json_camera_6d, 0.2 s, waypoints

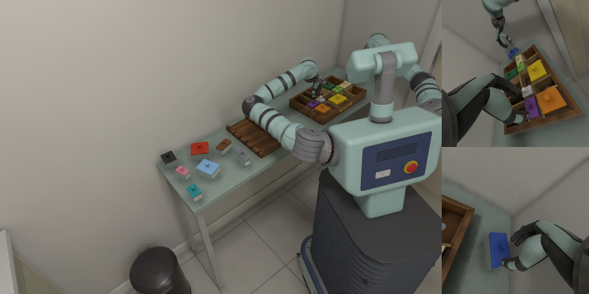R 738 -432 1606, 13 73 67, -10 -66 74, 36, tips 12 15 104, 20 64 105, 5 63 105. L 450 -258 1425, 12 72 68, -57 61 -55, 36, tips 12 -15 104, 20 -64 105, 6 -64 106. Base. Camera 978, -13 -72 -68
{"right": {"position": [0.738, -0.432, 1.606], "rotation": [-0.987, 0.157, 0.014, -0.095, -0.664, 0.742], "gripper": 0.036, "thumb": [0.012, 0.015, 0.104], "index": [0.020, 0.064, 0.105], "middle": [0.005, 0.063, 0.105]}, "left": {"position": [0.450, -0.258, 1.425], "rotation": [0.812, 0.319, -0.488, -0.570, 0.612, -0.548], "gripper": 0.036, "thumb": [0.012, -0.015, 0.104], "index": [0.020, -0.064, 0.105], "middle": [0.006, -0.064, 0.106]}, "base": [0.000, 0.000, 0.000]}

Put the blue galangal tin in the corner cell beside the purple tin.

{"right": {"position": [0.735, -0.439, 1.626], "rotation": [-0.988, 0.152, 0.027, -0.083, -0.671, 0.736], "gripper": 0.036, "thumb": [0.012, 0.015, 0.104], "index": [0.020, 0.063, 0.105], "middle": [0.005, 0.063, 0.105]}, "left": {"position": [0.414, -0.236, 1.404], "rotation": [0.817, 0.313, -0.484, -0.563, 0.614, -0.553], "gripper": 0.036, "thumb": [0.012, -0.015, 0.104], "index": [0.020, -0.064, 0.105], "middle": [0.006, -0.064, 0.106]}, "base": [0.000, 0.000, 0.000]}
